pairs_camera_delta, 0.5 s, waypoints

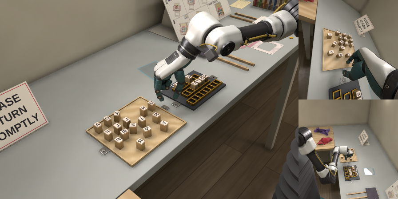R 58 -10 900, 3 80 59, -98 15 -15, 14, tips 15 26 124, 15 68 126, 7 43 74, -10 41 66, -21 39 60. Base. Camera 604, -3 -80 -60

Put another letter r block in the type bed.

position x=-33 y=+28 z=-27 rotation rx=+2.0 ry=+34.6 rz=+26.1 grip=-1 thumb thumb_x=+0 thumb_y=+0 thumb_z=+0 index index_x=+0 index_y=-1 index_z=+0 middle middle_x=+0 middle_y=+0 middle_z=+0 ring ring_x=+0 ring_y=+0 ring_z=+0 little little_x=+0 little_y=+0 little_z=+0 | base forward=+0 left=+0 turn_left=+0.0
